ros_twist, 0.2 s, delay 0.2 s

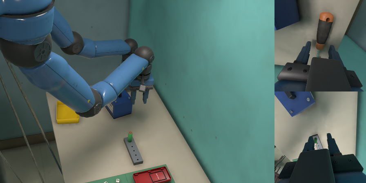R 505 75 169, 0 0 -100, 99 -14 0, 40. L 556 357 34, 1 0 -100, 1 100 0, 55. Base. Camera 67 -898 1076, 31 71 -63, 94 -34 9

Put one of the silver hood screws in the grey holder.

right_twist: {linear: {x: 0.000, y: 0.000, z: 0.000}, angular: {x: 0.00, y: 0.00, z: 0.00}}
right_gripper: {position: 0.040}
left_twist: {linear: {x: -0.002, y: -0.001, z: 0.030}, angular: {x: 0.00, y: 0.00, z: 0.00}}
left_gripper: {position: 0.055}
cmd_vel: {linear: {x: 0.000, y: 0.000}, angular: {z: 0.00}}
